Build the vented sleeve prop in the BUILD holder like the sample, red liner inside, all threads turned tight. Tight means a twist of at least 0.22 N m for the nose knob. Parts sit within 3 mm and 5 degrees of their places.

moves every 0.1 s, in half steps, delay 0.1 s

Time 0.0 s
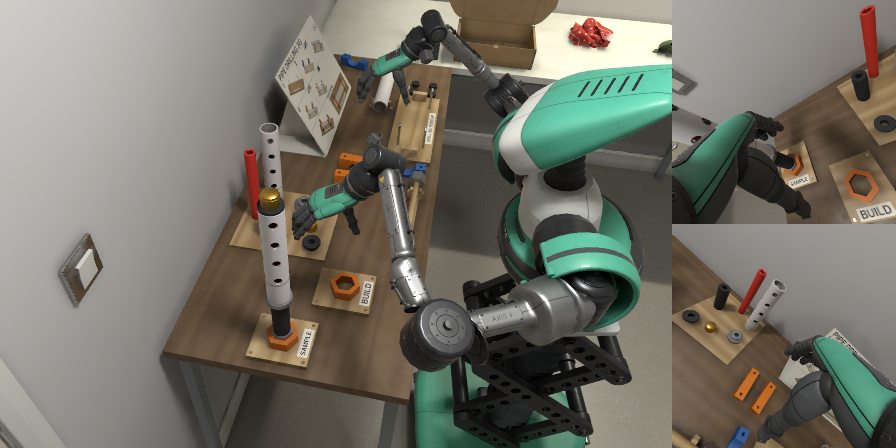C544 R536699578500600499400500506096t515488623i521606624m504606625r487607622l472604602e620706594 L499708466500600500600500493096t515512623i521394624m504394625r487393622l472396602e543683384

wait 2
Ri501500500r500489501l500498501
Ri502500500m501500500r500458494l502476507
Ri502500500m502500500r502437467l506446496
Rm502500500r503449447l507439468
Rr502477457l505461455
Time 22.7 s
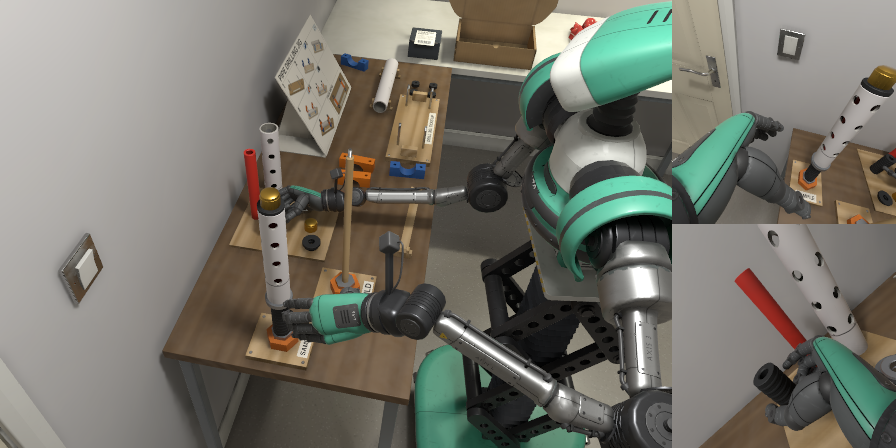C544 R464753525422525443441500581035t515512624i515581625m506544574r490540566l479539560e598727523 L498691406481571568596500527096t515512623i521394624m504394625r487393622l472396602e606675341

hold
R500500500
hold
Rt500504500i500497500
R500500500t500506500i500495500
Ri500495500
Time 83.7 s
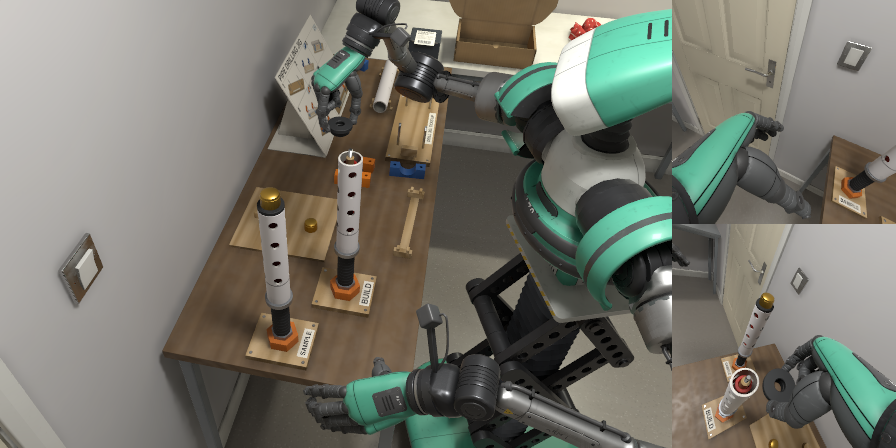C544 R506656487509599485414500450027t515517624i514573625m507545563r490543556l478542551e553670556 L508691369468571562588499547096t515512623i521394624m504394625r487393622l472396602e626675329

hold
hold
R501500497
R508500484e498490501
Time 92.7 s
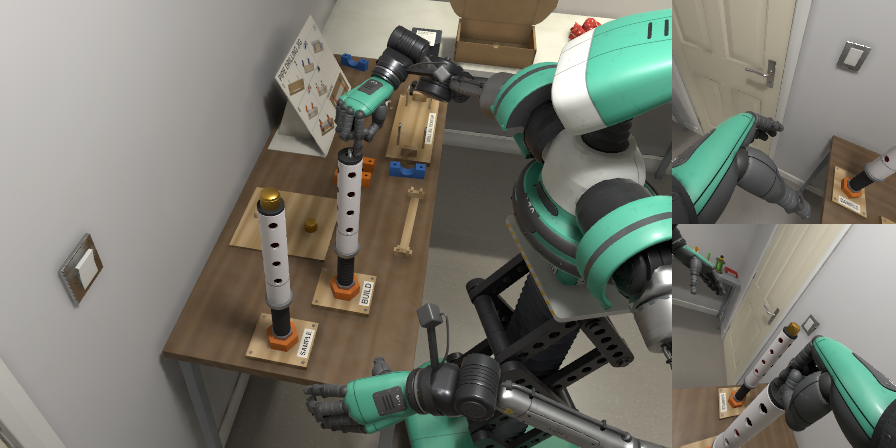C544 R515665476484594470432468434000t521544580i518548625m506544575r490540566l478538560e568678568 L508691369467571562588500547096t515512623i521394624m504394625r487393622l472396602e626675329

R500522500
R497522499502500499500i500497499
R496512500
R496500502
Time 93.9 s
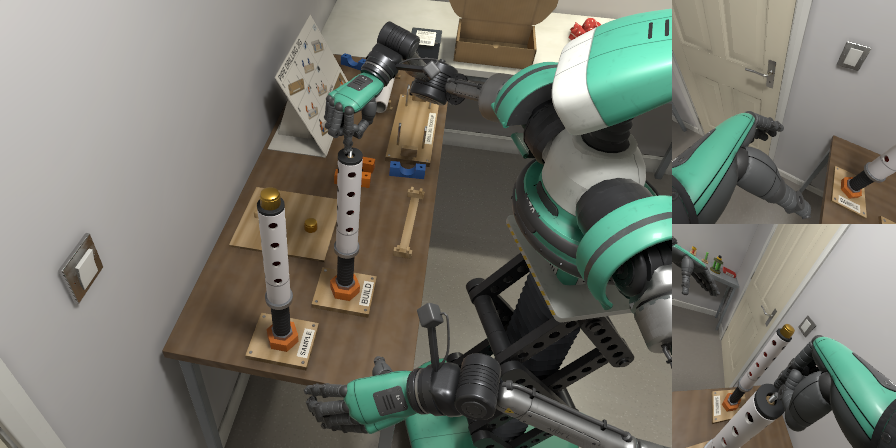C544 R509662476483594470432467434000t521544580i518547624m506544575r490540566l478538560e564678564 L508691369467571562588500547096t515512623i521394624m504394625r487393622l472396602e626675329

R501526502
R502520499
R502520499
R499522498
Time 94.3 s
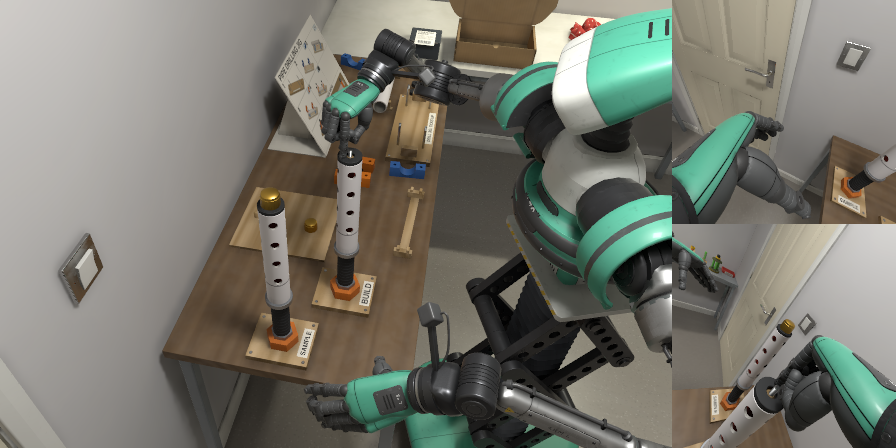C544 R508666476482594470432466435000t521544580i517549625m506544575r490540566l478538560e566680566 L508690369467571562588500547096t515512623i521394624m504394625r487393622l472396602e626675329

R497522499i500497499
hold
Ri500495498
Ri501494498
hold
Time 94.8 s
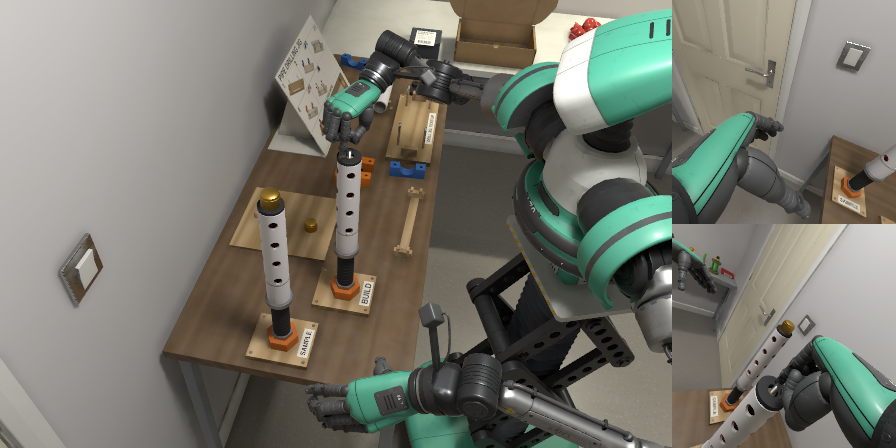C544 R508666476481593469433465435000t521544580i517551626m506544575r490540566l478538560e567680566 L509691369467571562588500547096t515512623i521394624m504394625r487393622l472396602e626675329

Ri501495498
Ri501495498
Ri501494498
hold
Ri501493498
hold
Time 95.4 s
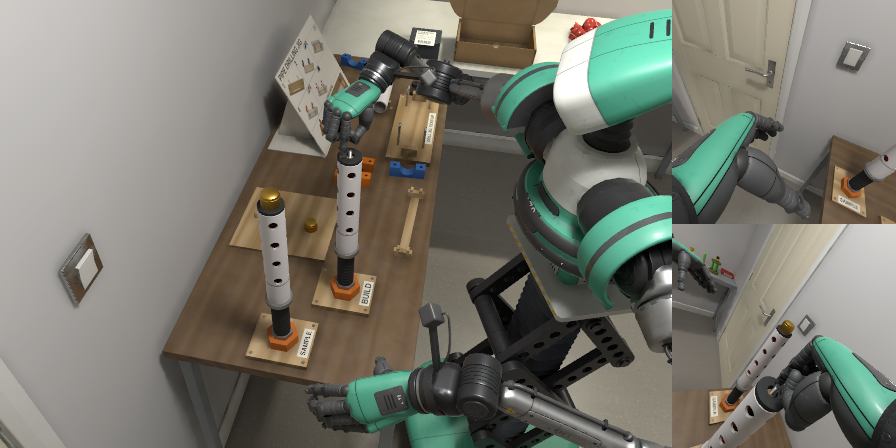C544 R508666476481593469433465435000t521544580i517550625m506544575r490540566l478538560e567680566 L509691369467571562588500547096t515512623i521394624m504394625r487393622l472396602e626675329

Ri501492497
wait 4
Ri501493497
hold
Ri501492497
Ri501494498
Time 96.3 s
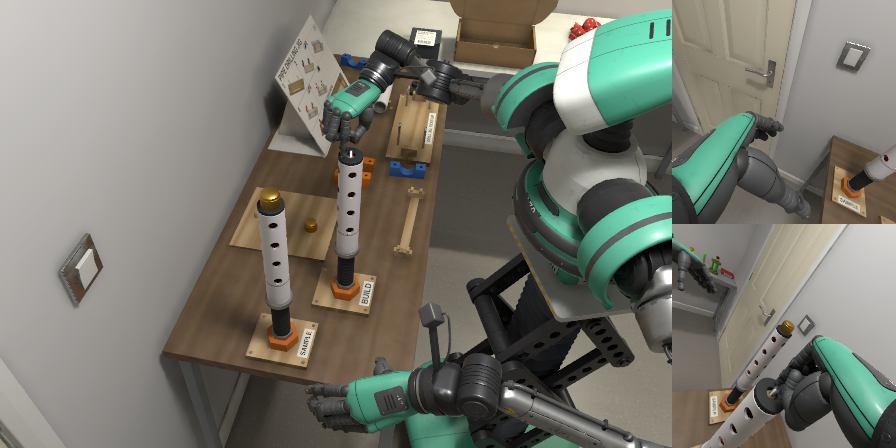C544 R508665476481593469433465435000t521544580i517548624m506544575r490540566l478538560e567680566 L508691369467571562588500547096t515512623i521394624m504394625r487393622l472396602e626675329

Ri501493497
hold
hold
hold
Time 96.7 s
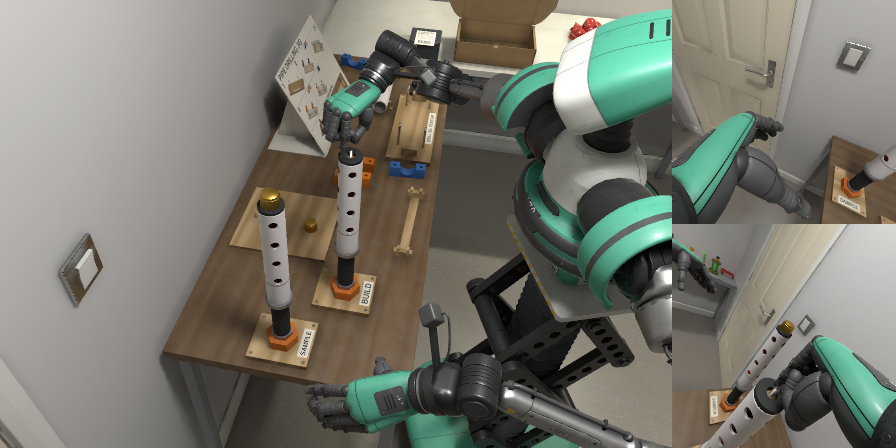C544 R508665476481593469433465435000t521544580i517548624m506544575r490540566l478538560e567680566 L508691369467571562588500547096t515512623i521394624m504394625r487393622l472396602e626675329

Ri501494498
hold
Ri501493497
hold
hold
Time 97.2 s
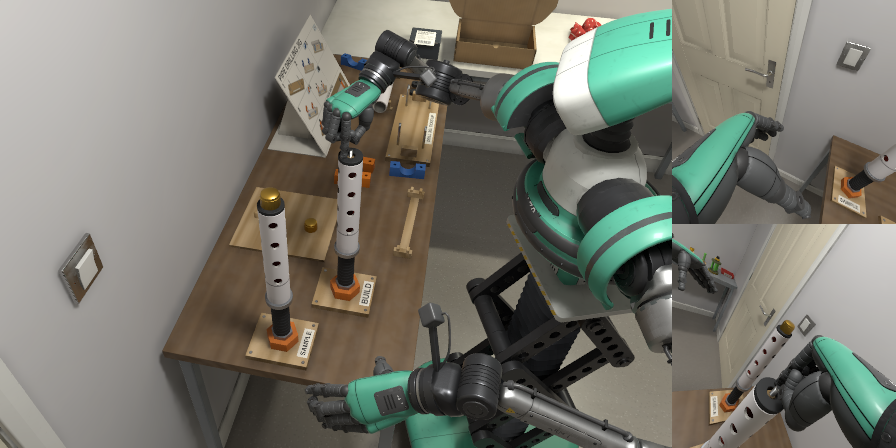C544 R508666476481593469433465435000t521544580i517548625m506544575r490540566l478538560e567680566 L508691369467571562588500547096t515512623i521394624m504394625r487393622l472396602e626675329

Ri501493497
Ri501494498
hold
Ri501493497
Ri501492497
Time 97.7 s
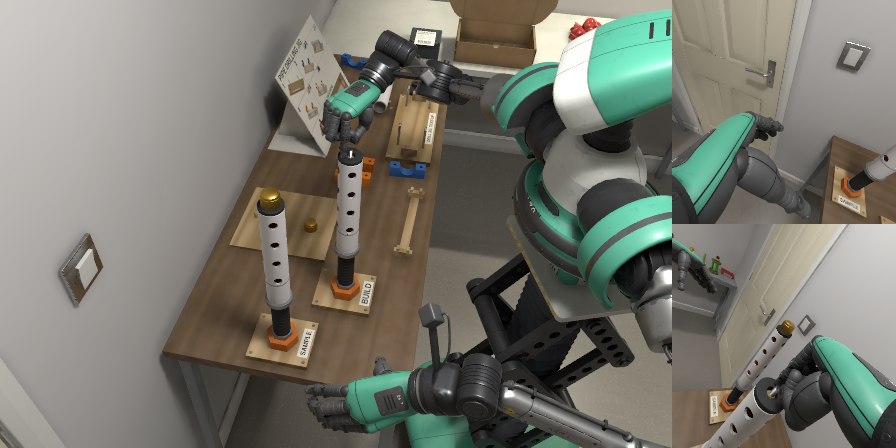C544 R508666476481593469433465435000t521544580i517548625m506544575r490540566l478538560e567680566 L508691369467571562588500547096t515512623i521394624m504394625r487393622l472396602e626675329

hold
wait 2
Ri501494497
Ri501494498
hold
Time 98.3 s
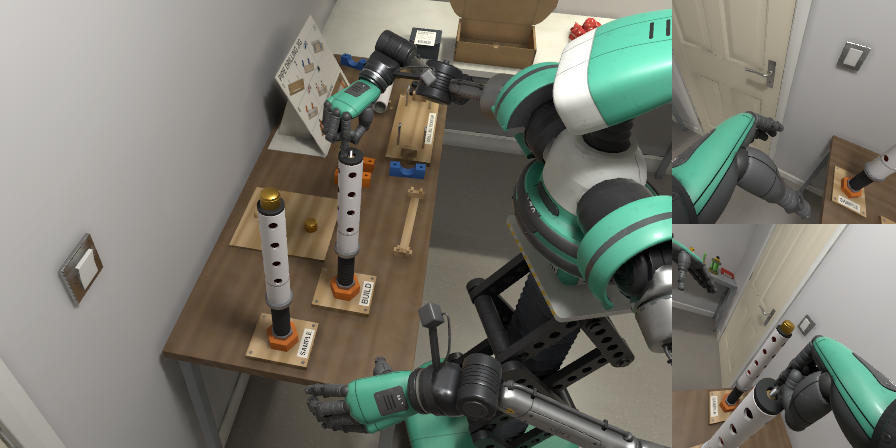C544 R508666476481593469433465435000t521544580i517547624m506544575r490540566l478538560e567680566 L508691369467571562588500547096t515512623i521394624m504394625r487393622l472396602e626675329

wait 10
Ri501494498
hold
hold
hold
Ri501495498
hold
R498520501i501496499
hold
R498516501i500496499
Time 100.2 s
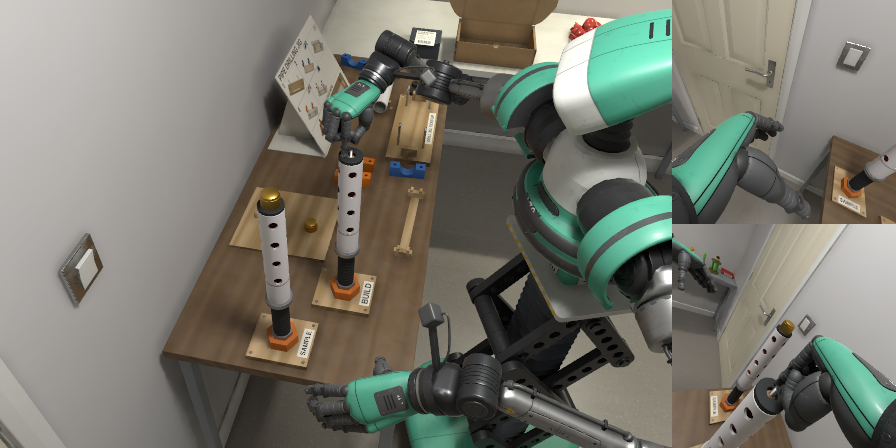C544 R508666476481593469433465435000t521544580i518547624m506544575r490540566l478538560e567680566 L508691369467571562588500547096t515512623i521394624m504394625r487393622l472396602e626675329

R497496499
R497472499
R496448500501502497500i500496499
R492442506502506499500i499500500
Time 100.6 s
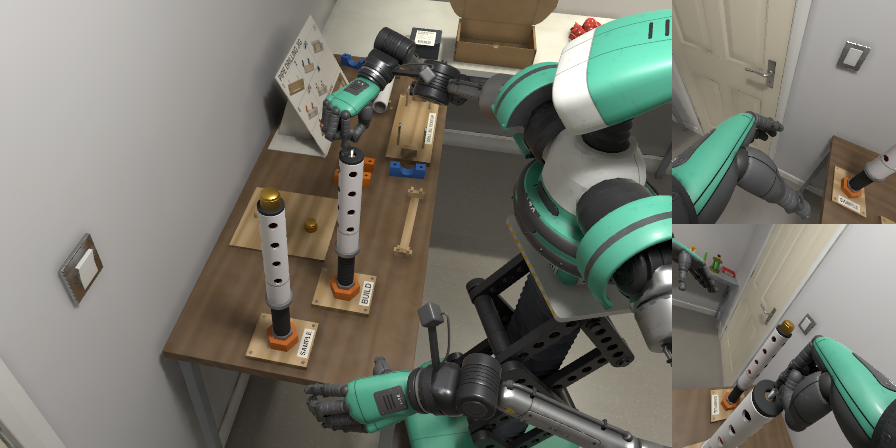C544 R508664476483594470432467434000t521544580i518544623m506544575r490540566l478538560e564679565 L508691369467571562588500547096t515512623i521394624m504394625r487393622l472396602e626675329

R474468522502516499500i500502501
R454504541504526498500i499504501
R439544562505534496500
R434568575507538495500
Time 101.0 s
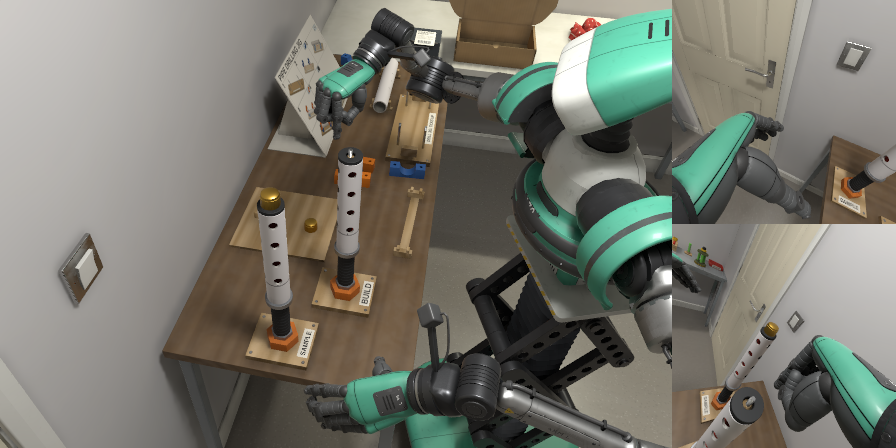C544 R503657480481595474425469441000t521544580i518546624m506544575r490540566l478538560e561676563 L508691369467571562588500547096t515512623i521394624m504394625r487393622l472396602e626675329

R443586582506542493500
R455594584506544493500
R469602582506546493500
R480604582506546493500
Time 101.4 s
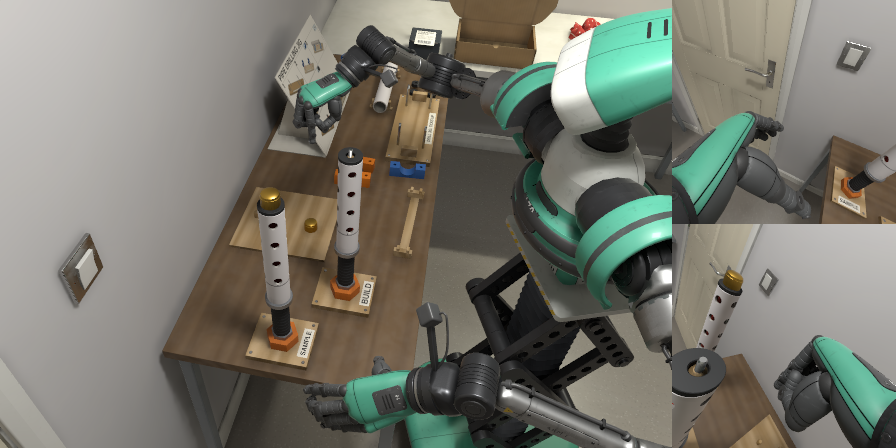C544 R491674497480596483410475464000t521544580i518545624m506544575r490540566l478538560e570677570 L508691369467571562588500547096t515512623i521394624m504394625r487393622l472396602e626675329

R491608577506548493500e555480533
R499612576505550491500
R508616570504554490500
R512618564504556488500
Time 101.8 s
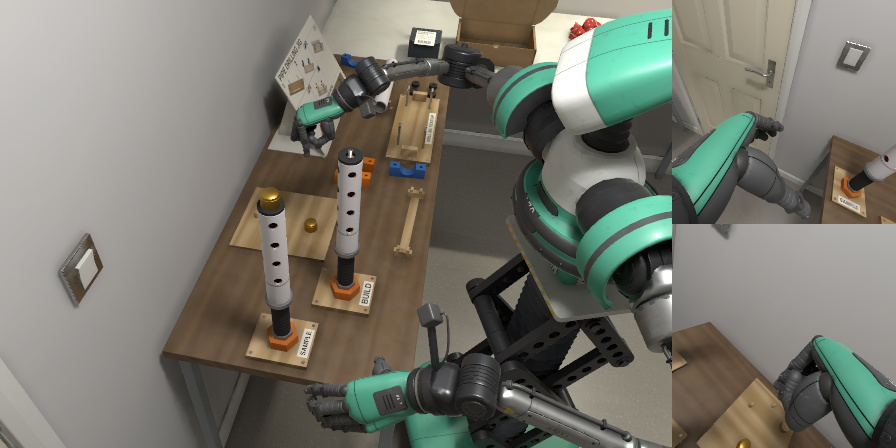C544 R488696513481598493402481495000t521544580i518545624m506544575r490540566l478538560e581673576 L508691369467571562588500547096t515512623i521394624m504394625r487393622l472396602e626675329

R513620557502558488500
R513624551502560488500
R509630542499562487500
R503632533497564488500
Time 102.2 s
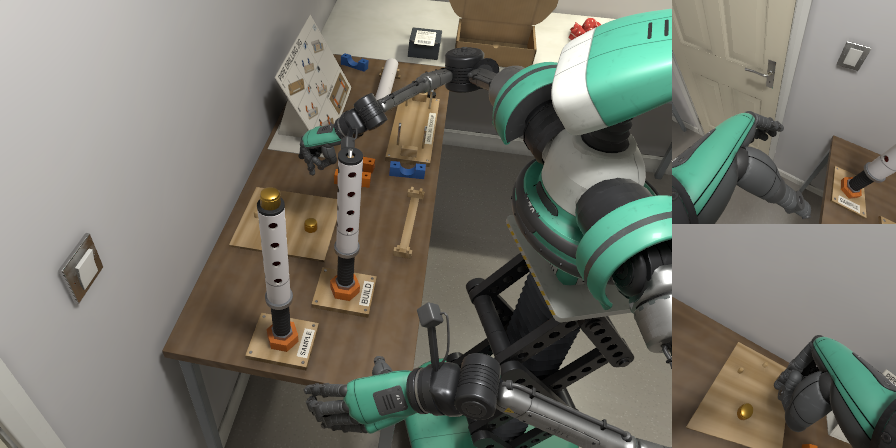C544 R491720526488599500407489534000t521544580i518545624m506544575r490540566l478538560e583678576 L508691369467571562588500547096t515512623i521394624m504394625r487393622l472396602e626675329

R492632523497564488500e466588445
R484624513497560488500
R481600501496548491500
R483572496497534493500
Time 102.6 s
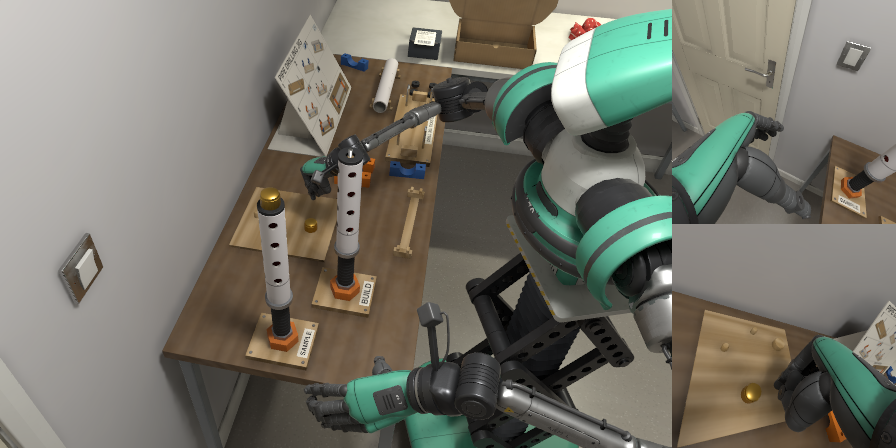C544 R490746532497600501429497570000t521544580i518545624m506544575r490540566l478538560e578695566 L508691369467571562588500547096t515512623i521394624m504394625r487393622l472396602e626675329

R490538496498518496500
hold
hold
R500498500
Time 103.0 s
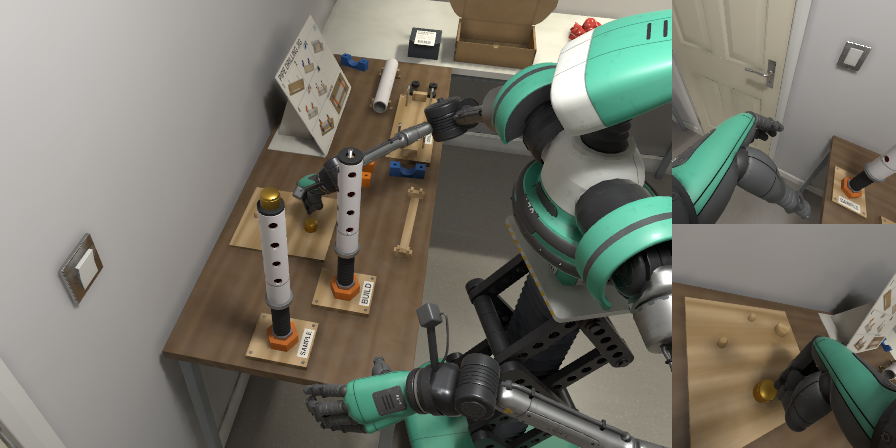C544 R488756531500600500441500581000t521544580i518545624m506544575r490540566l478538560e574701559 L508691369467571562588500547096t515512623i521394624m504394625r487393622l472396602e626675329

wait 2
Rt500500502i499505501
Rt499499516i498519505m500501511r500499504l500500501
Rt497483537i498538505m498513533r499501525l501497514
Rt495455541i503551501m498543547r498528550l499511539
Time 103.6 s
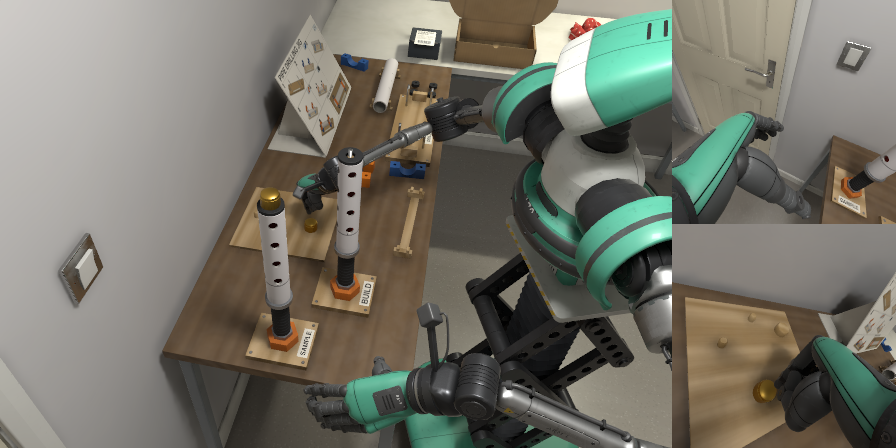C544 R488756531500600500441500581000t521544584i517550625m506543577r490540567l478538560e574701559 L508691369467571562588500547096t515512623i521394624m504394625r487393622l472396602e626675329

Rt496450526i504543496m498557537r498554549l494544546
Rt497461507i505525495m500548516r498563527l493565527
Rt499481498m500523501r500536506l496554503
Rm500509499r500517498l499524494
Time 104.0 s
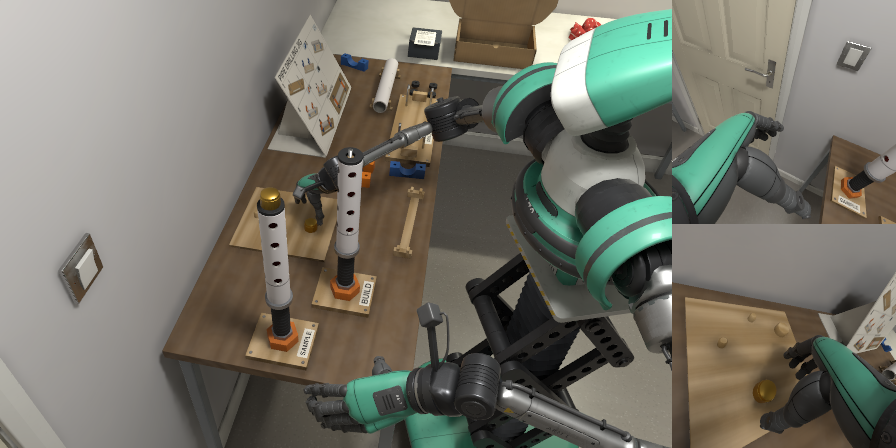C544 R488756531500600500441500581090t516495625i520603625m504597626r488588623l473577609e574701559 L508691369467571562588500547096t515512623i521394624m504394625r487393622l472396602e626675329

Rm500504500r500507499l501507497
Rl500503499
hold
Rr500501500l500502499
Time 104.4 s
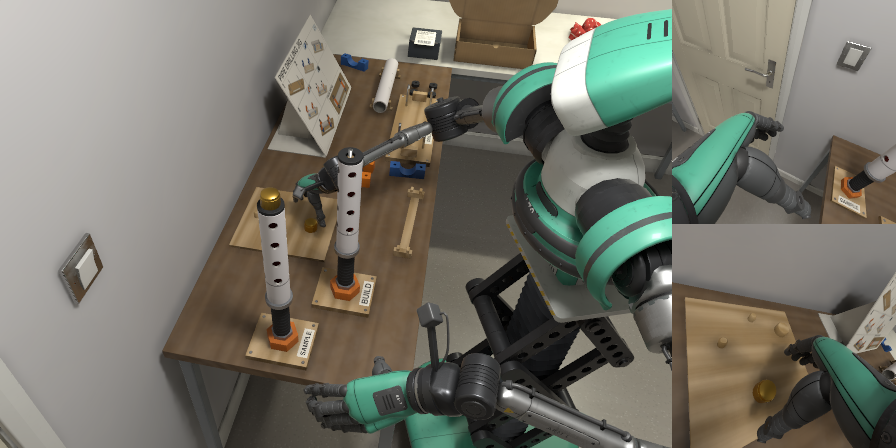C544 R488756531500600500441500581096t515488623i521606624m504606625r488606622l472603603e574701559 L508691369467571562588500547096t515512623i521394624m504394625r487393622l472396602e626675329

hold
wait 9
R500504500t500507501i500494501m500498500r500498500l500498501
R501510502t500512501i500488501m500492500r500492500l500494503
R501514502t500515501i500485501m500488500r500488500l500492504
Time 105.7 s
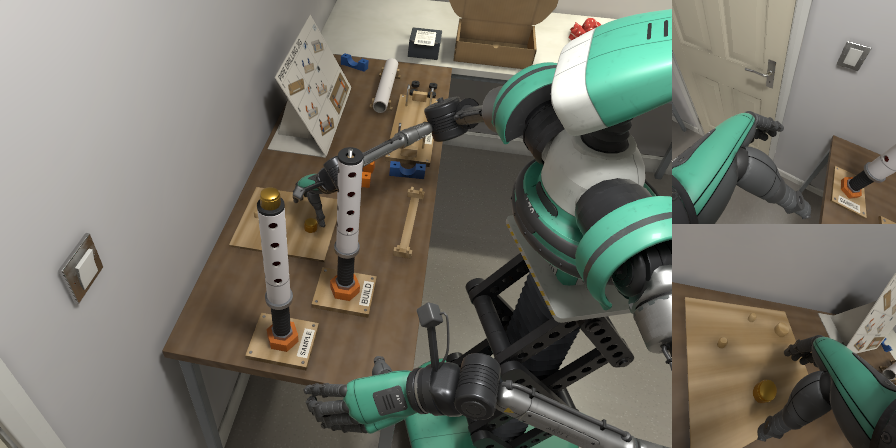C544 R488757531500600500441500581096t515492624i521602625m504605625r488606622l472603603e574701559 L508691369467571562588500547096t515512623i521394624m504394625r487393622l472396602e626675329

R500514500t500513500i500487500m500488500r500489500
R500514500t500513500i500487500m500488500r500489500l500496502
R500514500t500507500i500489500m500488500r500489500l500493503
R500514500t500508500i500494500m500488500r500489500l500489503
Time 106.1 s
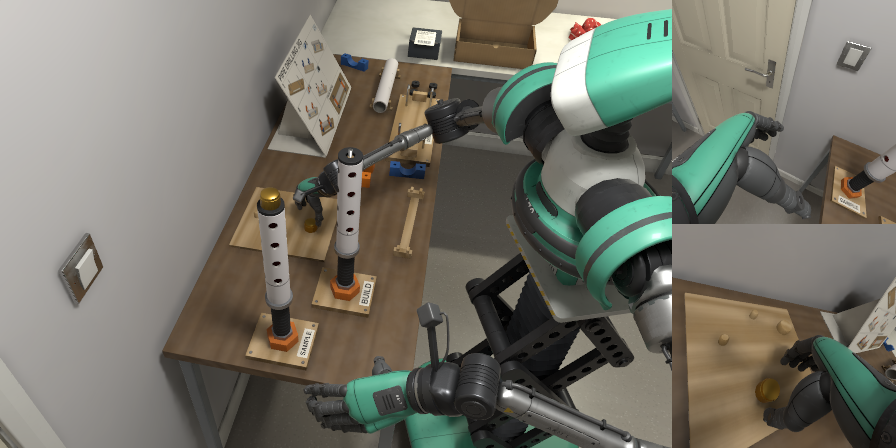C544 R488760531500600500441500581063t515509624i521584625m504590625r488591622l472596607e574702558 L508691369467571562588500547096t515512623i521394624m504394625r487393622l472396602e626675329

R500514500t500507500m500499500r500492500l500488502
R501514502t501524496i500490499m500498499r500494500l500491501
R501514502t500501500i500499500m500497500l500497500
R502514499t501511498i500493499m500492499l500499500
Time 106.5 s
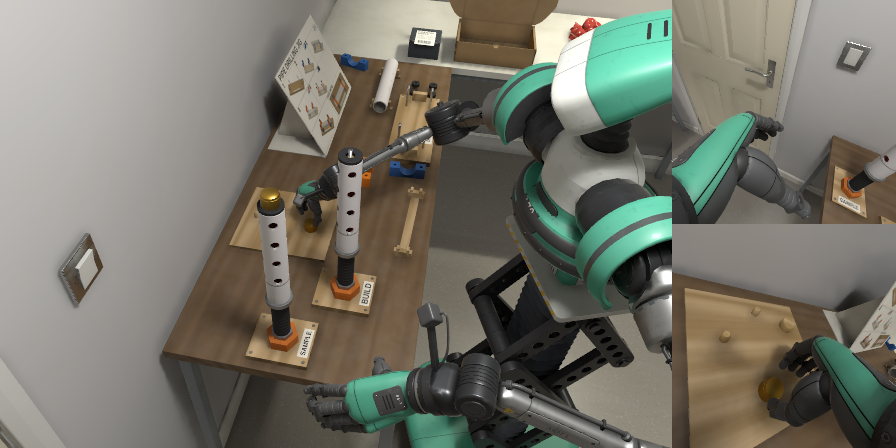C544 R488763531500600500441500581039t516525623i521575625m504583625r488580622l472582609e575703558 L508691369467571562588500547096t515512623i521394624m504394625r487393622l472396602e626675329

R502514499t499489502i500505501m500497501
R500514500
R498514501
R500514500t500496500i500501500
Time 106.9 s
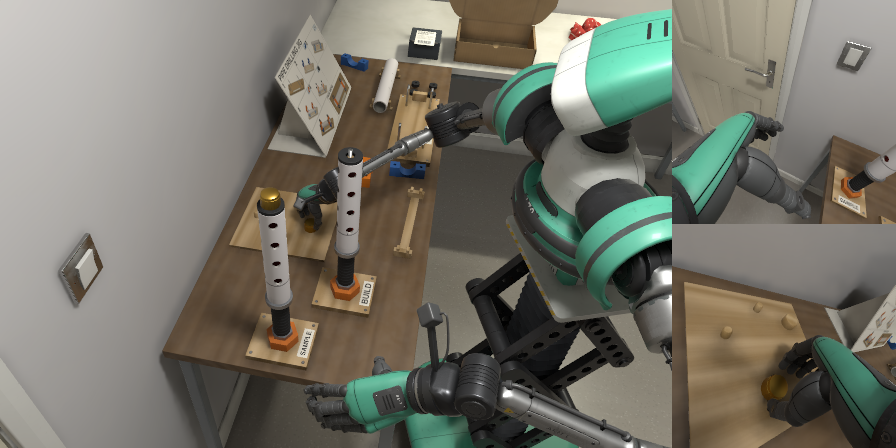C544 R488766531500600500441500581047t515517625i521578626m504579626r488579622l472582609e575704557 L508691369467571562588500547096t515512623i521394624m504394625r487393622l472396602e626675329

R500514500
R500512500
R500512500
hold
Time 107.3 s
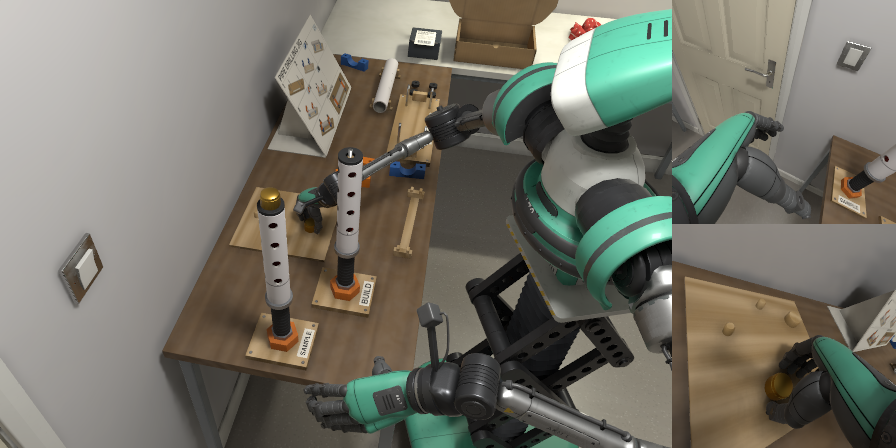C544 R488768531500600500441500581049t515515624i521579626m504579626r488579622l472582609e575705556 L508691369467571562588500547096t515512623i521394624m504394625r487393622l472396602e626675329

hold
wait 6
Rt500505500i500494500m500494500r500495500l500495500
hold
Rt500505500i500494500m500494500r500495500
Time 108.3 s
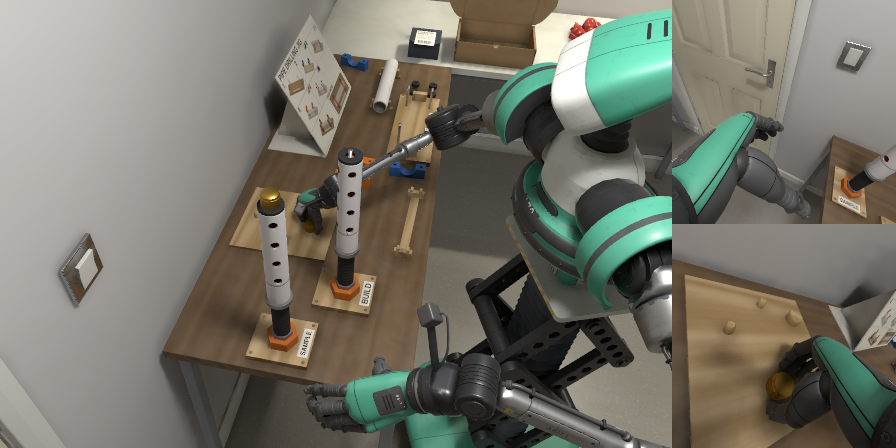C544 R488769531500600500441500581047t515515624i521577626m504578626r488578622l472581609e575705556 L508691369467571562588500547096t515512623i521394624m504394625r487393622l472396602e626675329

Rt500505500i500494500m500494500r500494500l500495500
Rt500504500i500494500m500494500r500494500
Rt500504500i500494500m500494500r500494500l500495500
Rt500500499i500498500m500494500r500494500l501495500
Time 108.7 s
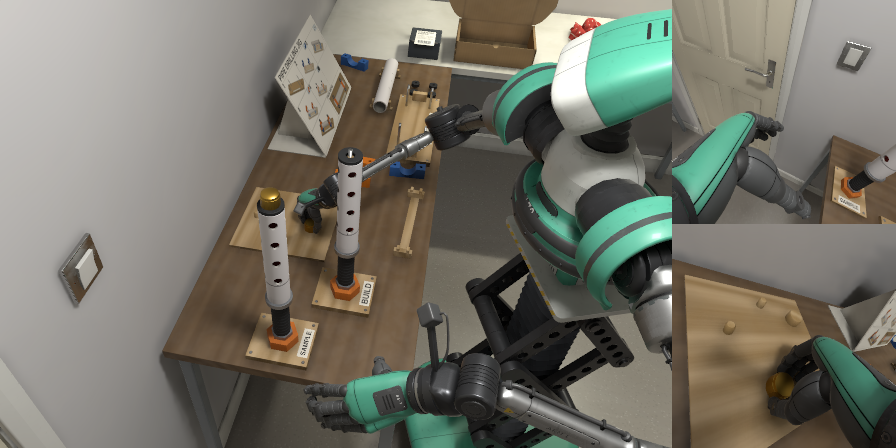C544 R488769531500600500441500581033t515521625i521569626m504569626r488570622l472574609e575705556 L508691369467571562588500547096t515512623i521394624m504394625r487393622l472396602e626675329

Rm500497500r500494500l501495500
Rt501509499i500495499m500498499r500494500l500492500
Rt501517497i500491498m500498498
Rt501513498i500493498
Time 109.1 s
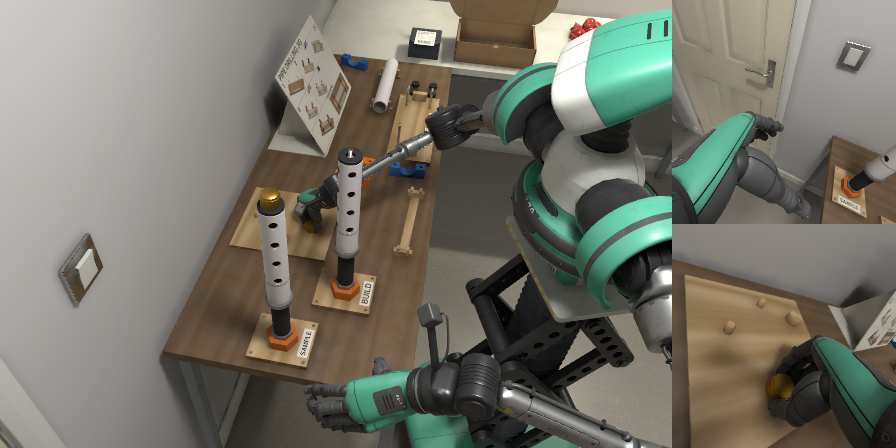C544 R488769531500600500441500581031t515521624i521567626m504566626r488563622l473567609e575705556 L508691369467571562588500547096t515512623i521394624m504394625r487393622l472396602e626675329

Rt501513498i499492498
Rt501513497m500496498
Ri499491498
Rt501514497
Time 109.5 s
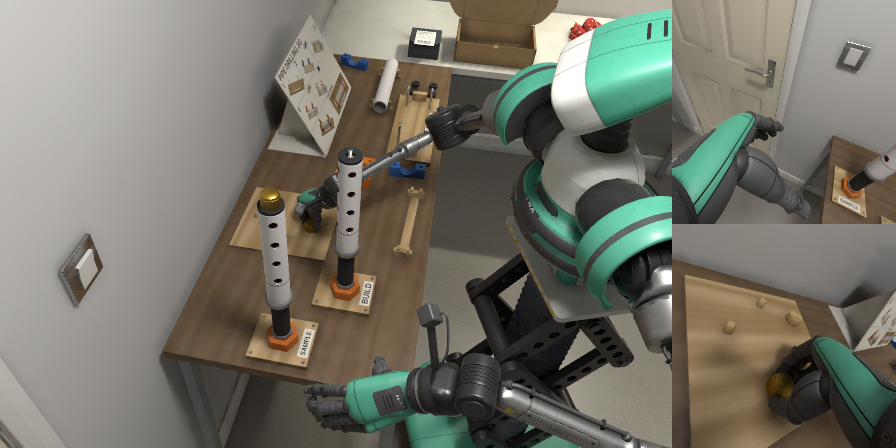C544 R488769531500600500441500581029t515523624i521567626m504567625r488561622l472563609e575705556 L508691369467571562588500547096t515512623i521394624m504394625r487393622l472396602e626675329

Ri500490497
Rm501495499
Rt500514497
hold
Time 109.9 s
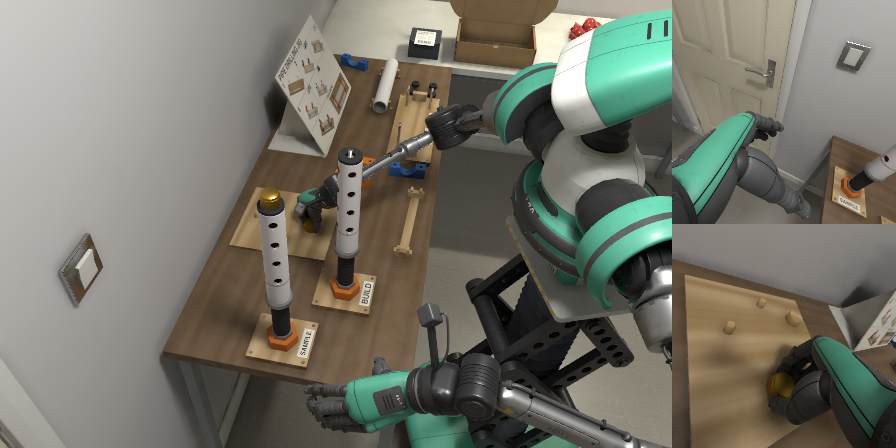C544 R488769531500600500441500581029t515523624i521567626m503567625r488561622l472563609e575705556 L508691369467571562588500547096t515512623i521394624m504394625r487393622l472396602e626675329

hold
hold
Rt501515496
R500490500t501516496
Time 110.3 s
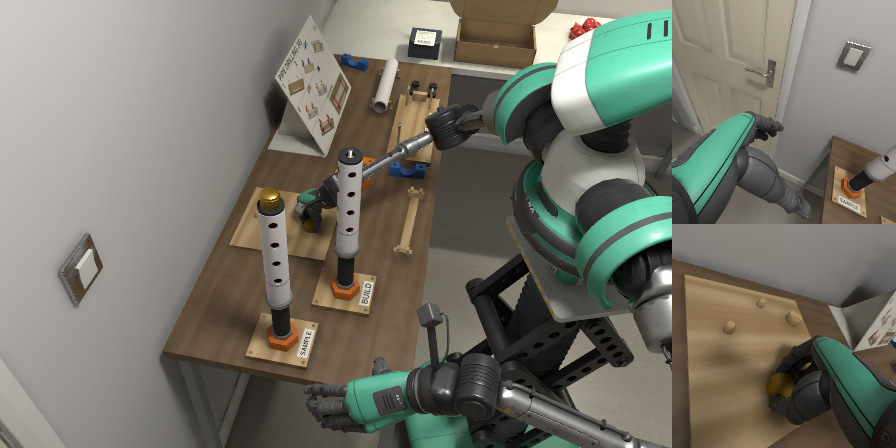C544 R488769531500600500441500581029t515523624i521567626m504567626r488561622l472563609e575705556 L508691369467571562588500547096t515512623i521394624m504394625r487393622l472396602e626675329

R500476500i499490497
R500474500i499489497
R500488500t502516496
Rt502517496m500494498
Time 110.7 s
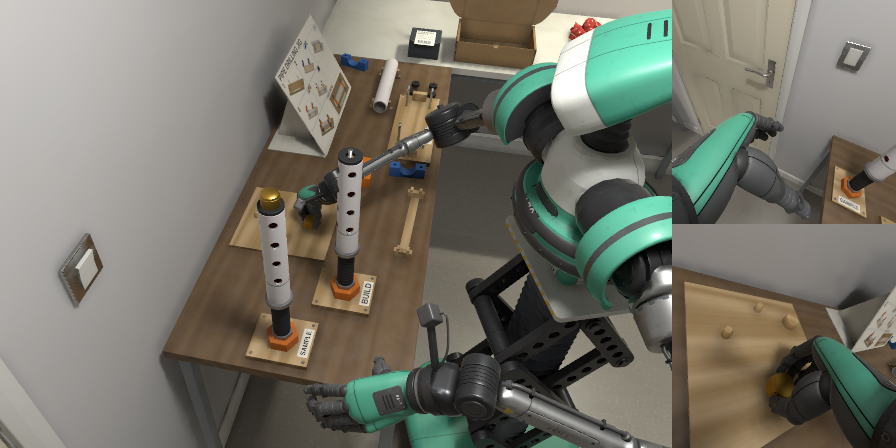C544 R488766531500600500441500581029t515523624i521567625m504567626r488561622l472563609e575705557 L508691369467571562588500547096t515512623i521394624m504394625r487393622l472396602e626675329

R500502500t502518496i499488497
hold
hold
R500494500 L500494500
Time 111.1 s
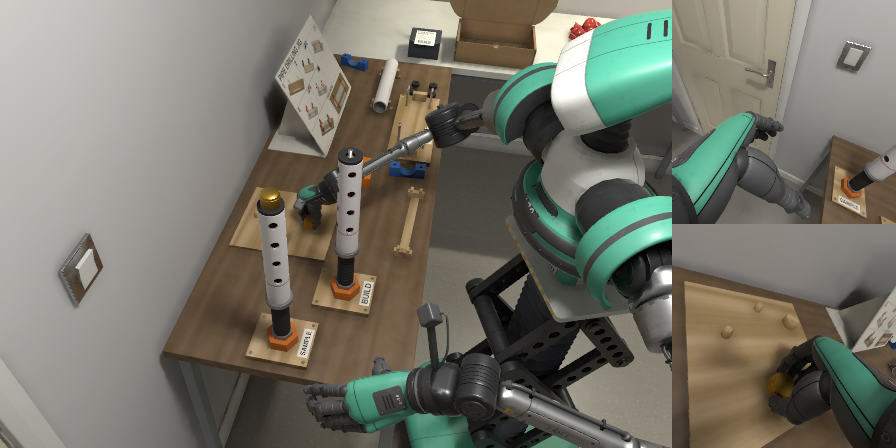C544 R488766531500600500441500581028t515524624i521567626m504567626r488561622l472563609e575705557 L508691369467571562588500547096t515512623i521394624m504394625r487393622l472396602e626675329

R500482500e508498492 L502482499e498504505
R500466500e516492482 L502466499e495500509
R502452499e520484476 L501450502e494488511
R502444499501502502500e518480475 L501444502e493476509
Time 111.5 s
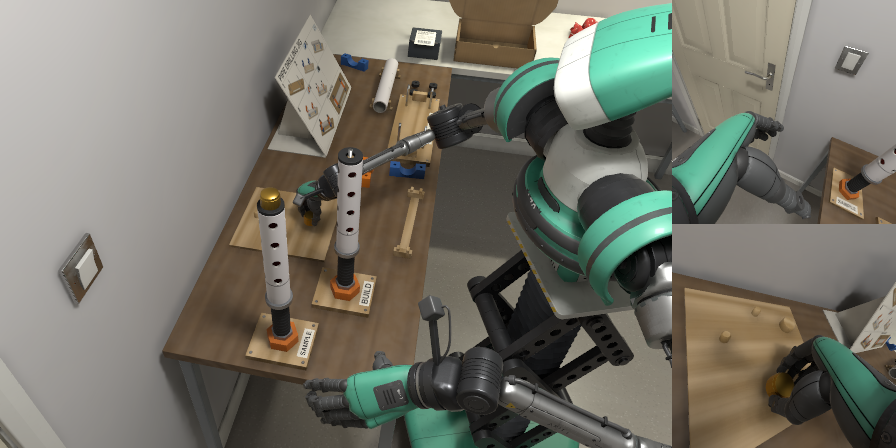C544 R488761531500600500441500581028t515524624i521567626m504567626r488561622l472563609e576704555 L508686369467571562588500547096t515512623i521394624m504394625r487393622l472396602e626675329

R502446499e515478479 L500446500e494474507
R500454500e511476480 L500454500e496472506
R501462502e512474482 L500462500e499472507
R500462500e511472480 L498460501e499472507
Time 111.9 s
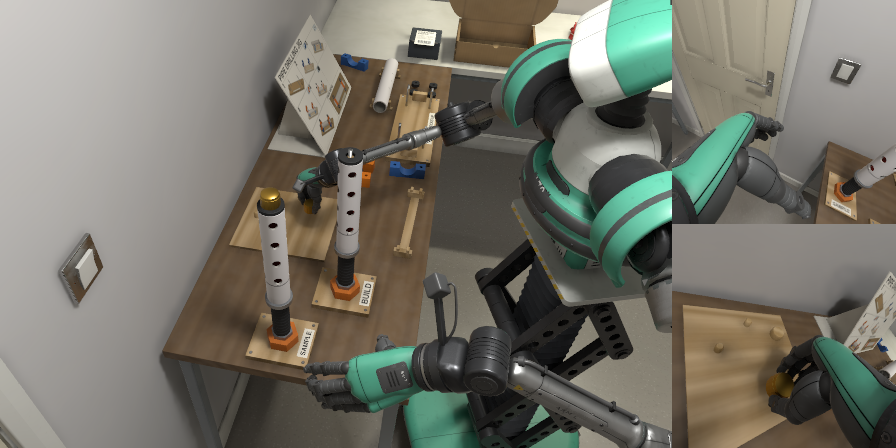C544 R488751531500600500441500581028t515524624i521567626m504567626r488561622l472563609e579699551 L508675369467571562588499547096t515512623i521394624m504394625r487393622l472396602e624670331

R500458500e512474478 L500458500e497470508
R502458499t500517496e513478473 L500458500e497472508
R502466499499500498500e513480469 L500466500e497476508
R502478499e512488467 L500480500e499486509
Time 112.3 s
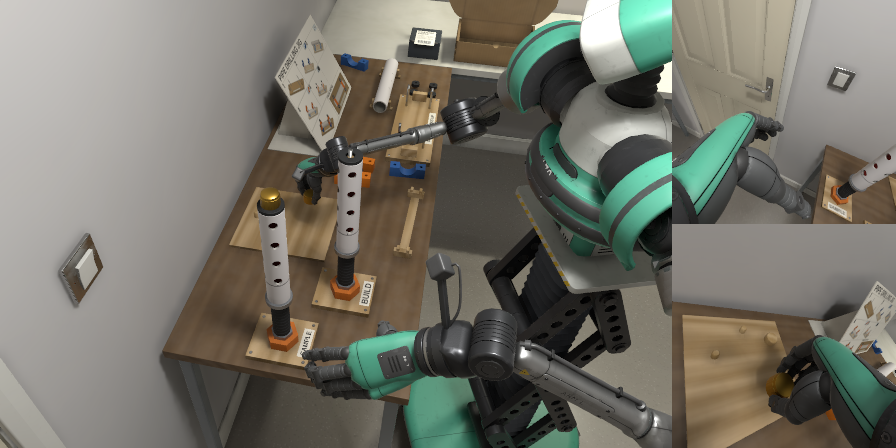C544 R488742531499600500441500581028t515524624i521567626m504567626r488561622l472563609e582694547 L508667369467571562588500547096t515512623i521394624m504394625r487393622l472396602e624664332

Re511500474 L500494500e499498507
R500502500
hold
hold
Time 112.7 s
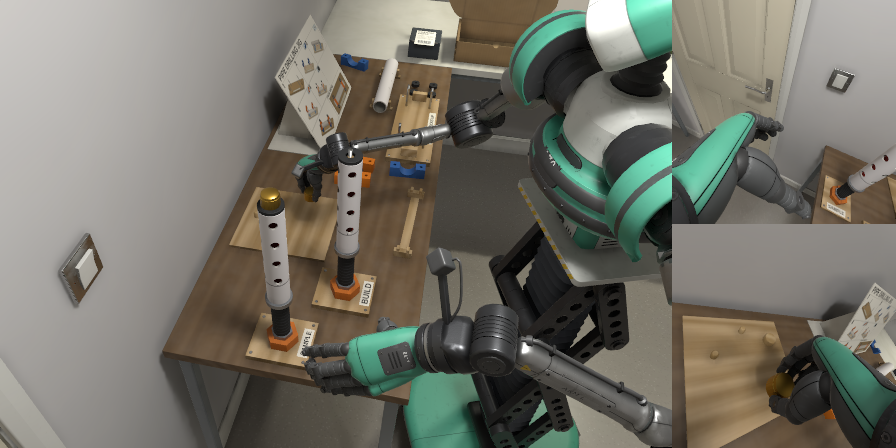C544 R488741531500600500441500581028t515524624i521567626m504567626r488561622l472563609e584693541 L508666369467571562588499547096t515512623i521394624m504394625r487393622l472396602e624663334

hold
R487482510498484512500 L501502523506504504500t500495501i500505501m500506500r500506500l500504502
R469468519499466522500 L504510550511506506500t500489501i500511501m500511500r500511500l500508504
R450448532499442535500 L506518586519510509500t500492501i500509501m500512500r500512500l500508504
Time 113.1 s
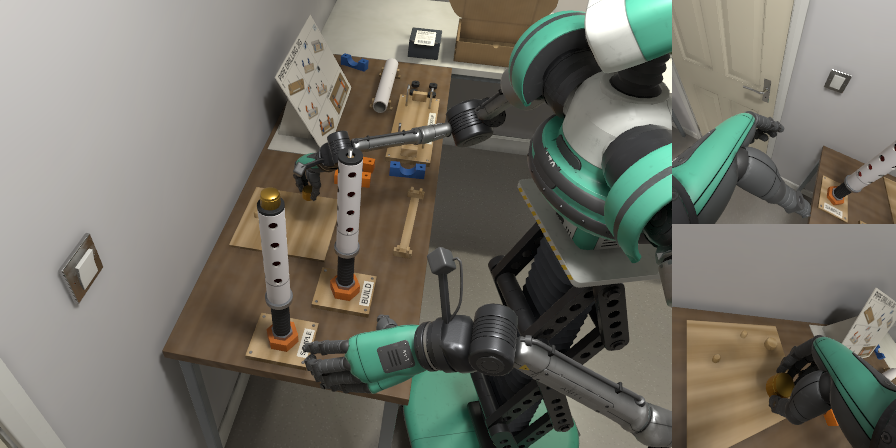C544 R486739532495600499436498577029t515524624i521567626m504567626r488561622l472563609e584693543 L508666372467569565589500545096t515509624i521398625m504397625r488397622l472398604e623664334

R439434534503426544500 L505522611524514511500t500494500m500505500r500505500
R433422532510414550500 L505526626529516512500t500499500m499500500r500504500l501503502
R436418523517410551500 L507528630530516514500t500488501i500506501m500502500
R440414512525410548500e494404583 L505528630531516513500t500498500i500501500l500499500
